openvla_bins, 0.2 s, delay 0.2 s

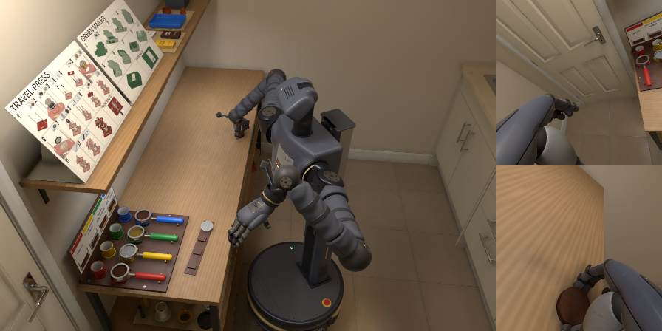R -51 -187 2368, 1 75 66, 29 -64 71, 53, tips 15 10 125, 24 78 126, 6 78 125, -10 40 66, -21 40 59. L 5 199 1221, 1 75 66, 92 -27 29, 96, tips 15 12 123, 21 -106 124, 4 -106 125, -13 -107 122, -28 -104 102. Base. Camera 1440, -1 -75 -66

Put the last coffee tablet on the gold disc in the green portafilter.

128 122 121 128 128 128 95 128 128 128 128 126 127 128 127 127 128 128 126 129 128 127 128 128 128 128 128 128 255 128 128 128 128 128 128 128 128 128 128 128 128 128 128 128 128 128 128
